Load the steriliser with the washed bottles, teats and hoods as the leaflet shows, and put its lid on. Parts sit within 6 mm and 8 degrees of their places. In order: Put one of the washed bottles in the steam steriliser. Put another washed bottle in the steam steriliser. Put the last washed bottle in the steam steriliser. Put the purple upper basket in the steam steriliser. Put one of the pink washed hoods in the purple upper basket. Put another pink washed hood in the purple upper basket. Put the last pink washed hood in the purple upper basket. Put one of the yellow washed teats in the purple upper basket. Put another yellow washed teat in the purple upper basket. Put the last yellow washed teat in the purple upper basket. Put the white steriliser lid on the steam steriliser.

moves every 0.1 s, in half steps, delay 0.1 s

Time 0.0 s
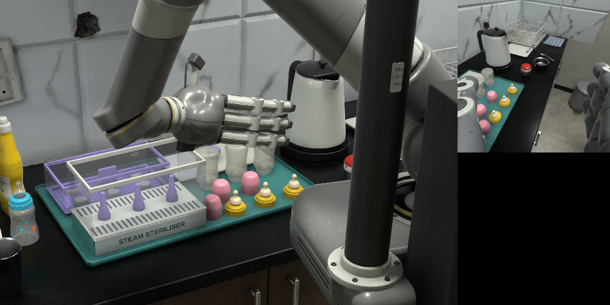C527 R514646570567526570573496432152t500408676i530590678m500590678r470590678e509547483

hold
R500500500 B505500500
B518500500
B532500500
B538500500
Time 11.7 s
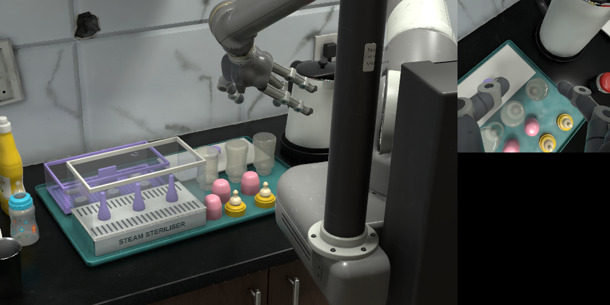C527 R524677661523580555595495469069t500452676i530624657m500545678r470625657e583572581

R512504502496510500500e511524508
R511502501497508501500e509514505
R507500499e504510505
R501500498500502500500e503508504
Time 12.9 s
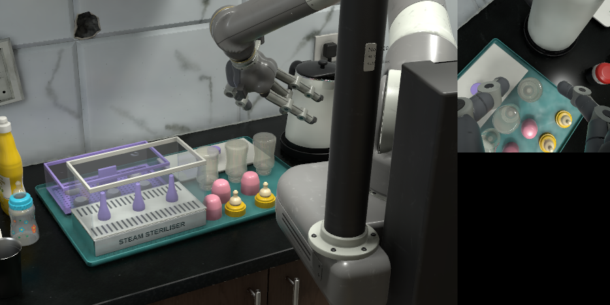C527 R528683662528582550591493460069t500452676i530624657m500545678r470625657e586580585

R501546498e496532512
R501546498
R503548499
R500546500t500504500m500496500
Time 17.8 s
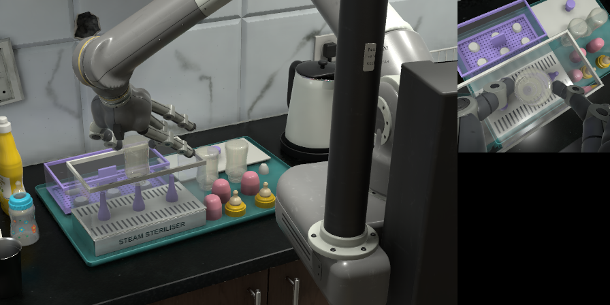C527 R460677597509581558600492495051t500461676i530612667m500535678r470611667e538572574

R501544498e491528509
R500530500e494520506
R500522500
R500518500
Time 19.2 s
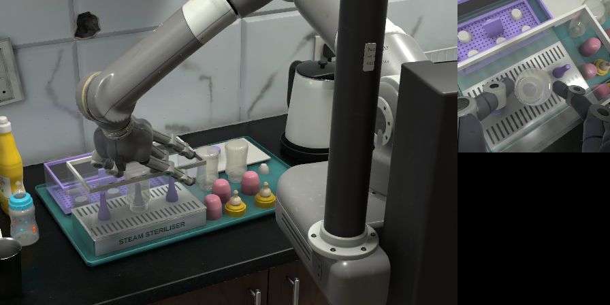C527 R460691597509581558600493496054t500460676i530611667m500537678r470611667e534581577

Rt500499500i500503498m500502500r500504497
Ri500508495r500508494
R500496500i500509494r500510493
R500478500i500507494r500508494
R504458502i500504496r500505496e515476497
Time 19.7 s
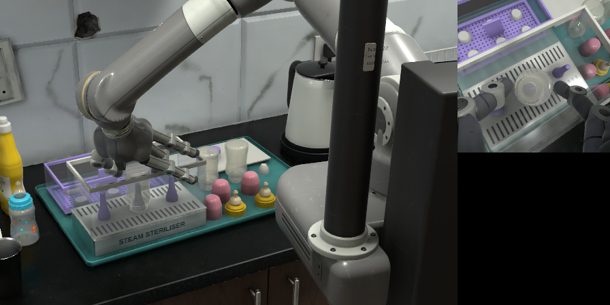C527 R460690597509581558600493496058t500458676i530620661m500539678r470619662e534580577

R514448512500502500500r500502498e528470499
R528450528499506502500t500496500i500503498m500504500r500504496e538466500
R548464550499510502500t500495500m500506500e553472508
R564478568499512502500t500495500m500505500e563482513
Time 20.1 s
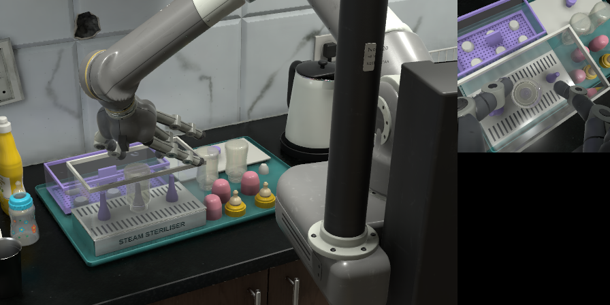C527 R463680600509581558600493494059t500458676i530624657m500540678r470622660e540574576

R571490579501512503500r500504496e567490515
R573494580501512503500e567496515
R572498577501514503500r500505496e562500515
R572502577501514503500e559504513
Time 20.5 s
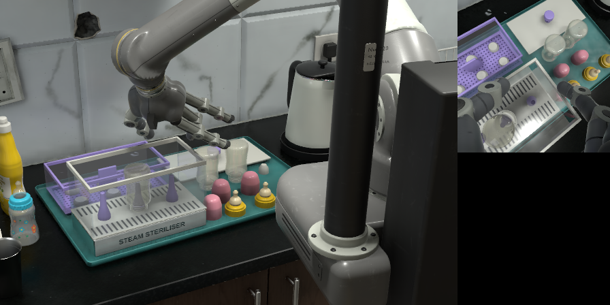C527 R478677616513582556599495485068t500453676i530625657m500545678r470622660e555571579

R574506578501514503500r500502498e558506510
R572506577501512503500e556510510
R571510574501512503500e553514510
R571518574501512503500e546518511
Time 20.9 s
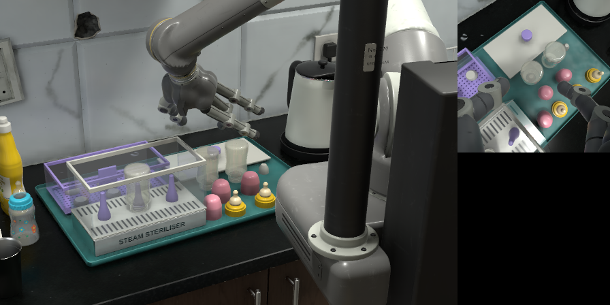C527 R494678633517582555597497475068t500453676i530625657m500545678r470625657e567573582

R566528572501512503500e541526513
R557538562501510503500e534534513
R539542541502506501500e518532512
R521538520502504501500e506526510
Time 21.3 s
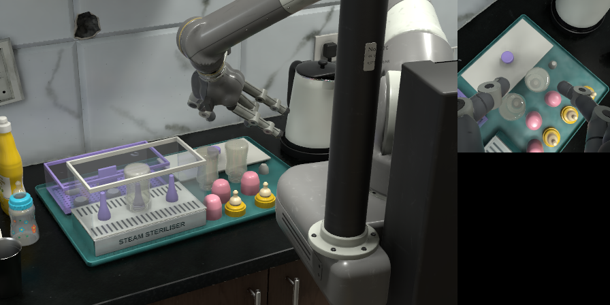C527 R509684649520582553594499466068t500453676i530625657m500545678r470625657e576579585

R506522506
hold
hold
hold
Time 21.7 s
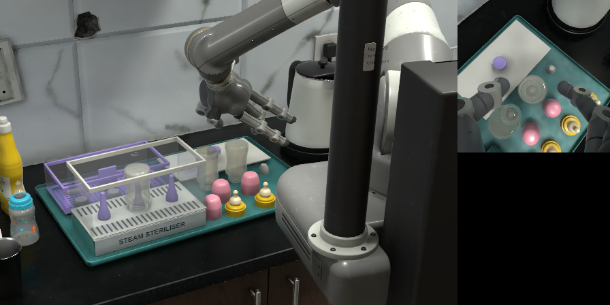C527 R511689652521582554593500464068t500453676i530625657m500545678r470625657e577582586

R498516499
R498534499
R498542499
R500540500t500504500m500496500
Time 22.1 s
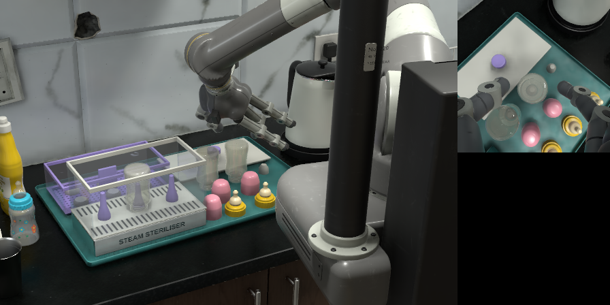C527 R511693651521582553593500464068t500453676i530625657m500545678r470625657e576584587

R500536500t500505500m500495500e498528508
R498530499t500505500m500495500e501526507
R498516499t500505500m500495500
R500504500t500505500m500495500
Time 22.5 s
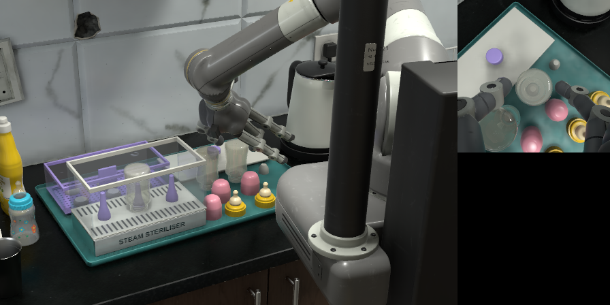C527 R511701651521582553593500464061t500457676i530625657m500541678r470625657e575590589

Rt500505500m500495500
Rt500505500m500495500
R500500500t500501500m500499500
Rt500502500i500498501m500495499r500497502
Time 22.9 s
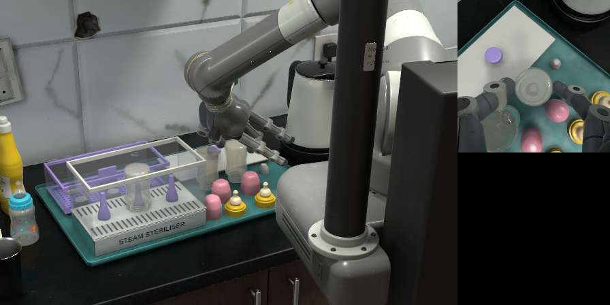C527 R511702651521582554593500464052t500461676i530625657m500537679r470625657e575590589

R498496499i500496504r500494505
R500480500t500503499i500493506m500494498r500493506
R500458500i500492506m500495499r500494505
R501440498i500494504r500492506
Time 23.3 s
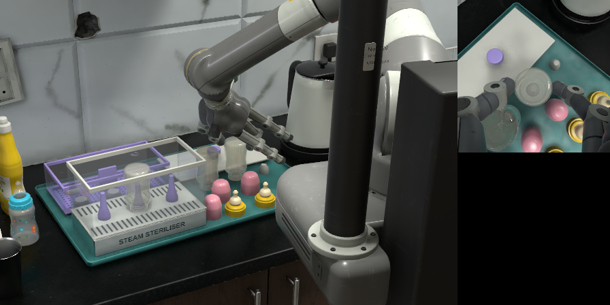C527 R511699651520582554594500465051t500461676i530619662m500535678r470618662e575589588

R497430496i500496503e513456484
R490418488i500496503e512452482
R482408479498498499500e502442476
R470410466e489440474
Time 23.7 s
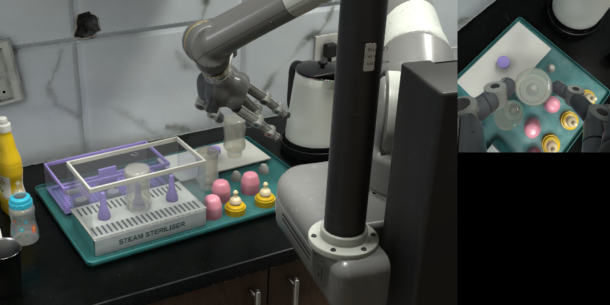C527 R509682649520582554594500465050t500462676i530613666m500535678r470612667e577579585

R460420452499498497500e479446475
R451434442499496497500
R444446434497496496500
R441456428498496495500e453466477
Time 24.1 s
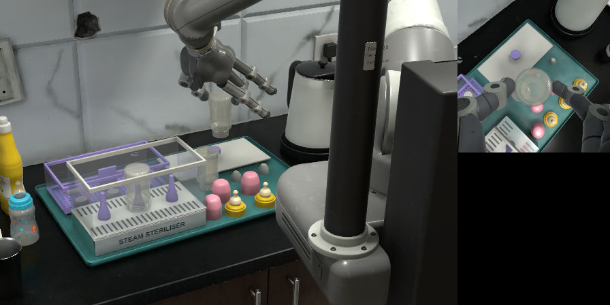C527 R500666638519582554595499468050t500462676i530611667m500535678r470612667e574567579

R438464426498496495500e450474478
R436472425497496496500e448478479
R436474425499496497500e445480480
R438480424499494497500e445484480
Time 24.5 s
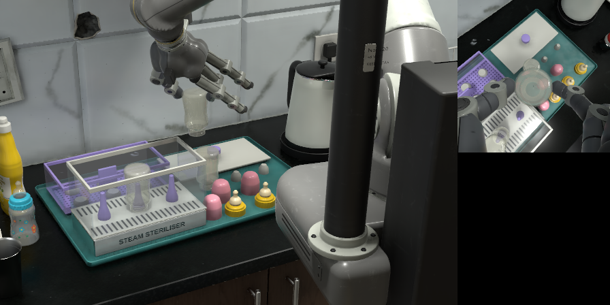C527 R487658622520582554596496471050t500462676i530611667m500535678r470612667e563560574

R444488431497494496500e445490480
R458500448e455500487
R472512467499498497500e468506496
R488510484
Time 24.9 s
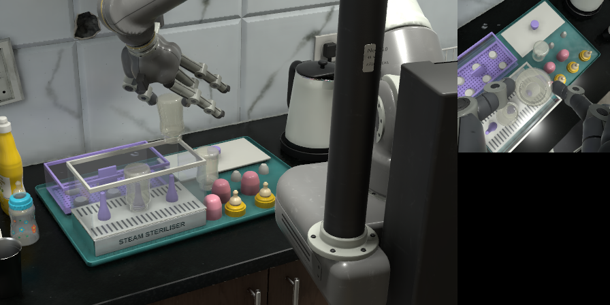C527 R476656608520582554596494474050t500462676i530611667m500535678r470612667e552558570

hold
R500500500
hold
hold
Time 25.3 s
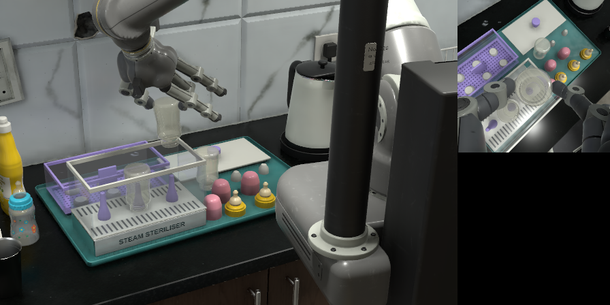C527 R475657607520582554597493475050t500462676i530611667m500535678r470612667e550558570

hold
R501522498
R501546498
R502570501502500501500e484538521
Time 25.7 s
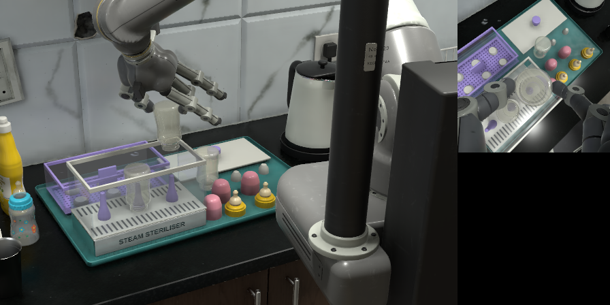C527 R475661607520582554597493475050t500462676i530611667m500535678r470612667e550559570

R500582500e482548525
R503584499e481548524
R501576498502500501500e482544520
R501560498e485536515
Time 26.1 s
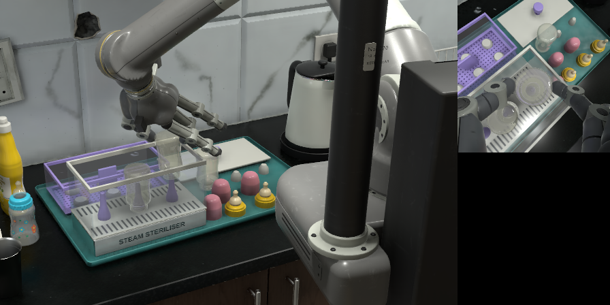C527 R475676607520581555596493474050t500462676i530611667m500535678r470612667e545569575

R501542498e491526509
R500528500e496518507
R502522501
R502518501
